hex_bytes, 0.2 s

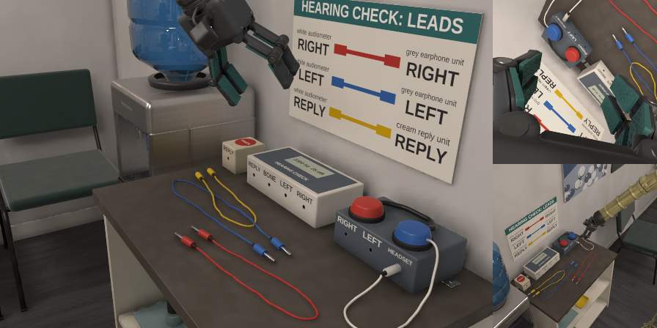R 25 171 738, 56 81 18, -75 41 52, 88. Camera 516, 0 38 93, 100 -1 0

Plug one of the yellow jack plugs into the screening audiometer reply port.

7129B48D46CF816B3D36B
